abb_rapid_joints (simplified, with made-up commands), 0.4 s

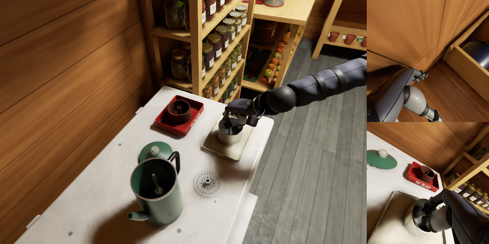R joints 1 59 -36 110 5 -52 75, 460 -346 53, 12 2 -99, 95 -29 11, 6, tips 15 35 124, 24 57 126, 6 56 125, -10 40 64, -21 39 57. L joints -24 21 28 132 70 -13 47, 455 344 410, 76 -63 12, -59 -76 -26, 96, tips 15 12 123, 21 -106 124, 4 -106 125, -13 -107 122, -28 -104 102. Torso joints 864. Camera 335 173 649, 36 -58 -74, -88 -47 -6
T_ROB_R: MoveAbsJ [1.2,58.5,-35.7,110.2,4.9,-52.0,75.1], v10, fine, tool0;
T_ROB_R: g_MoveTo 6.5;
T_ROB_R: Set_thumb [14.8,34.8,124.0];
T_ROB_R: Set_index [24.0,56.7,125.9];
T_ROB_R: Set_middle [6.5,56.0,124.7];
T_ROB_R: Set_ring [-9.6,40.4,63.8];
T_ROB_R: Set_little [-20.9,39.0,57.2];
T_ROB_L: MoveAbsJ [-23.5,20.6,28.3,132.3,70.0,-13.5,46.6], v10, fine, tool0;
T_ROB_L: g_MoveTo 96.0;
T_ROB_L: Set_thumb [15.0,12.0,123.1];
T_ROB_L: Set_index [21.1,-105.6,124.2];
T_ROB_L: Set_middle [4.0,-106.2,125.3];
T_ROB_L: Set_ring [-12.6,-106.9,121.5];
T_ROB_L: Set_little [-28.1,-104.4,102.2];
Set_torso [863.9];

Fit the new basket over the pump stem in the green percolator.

T_ROB_R: MoveAbsJ [1.6,60.5,-34.8,113.5,7.2,-54.3,74.7], v50, fine, tool0;
T_ROB_R: g_MoveTo 0.0;
T_ROB_R: Set_thumb [15.9,44.5,121.2];
T_ROB_R: Set_index [23.0,49.7,123.9];
T_ROB_R: Set_middle [5.5,52.0,123.7];
T_ROB_R: Set_ring [-9.5,40.3,59.0];
T_ROB_R: Set_little [-19.9,39.0,54.2];
T_ROB_L: MoveAbsJ [-23.6,20.6,28.3,132.3,70.2,-13.4,46.6], v10, fine, tool0;
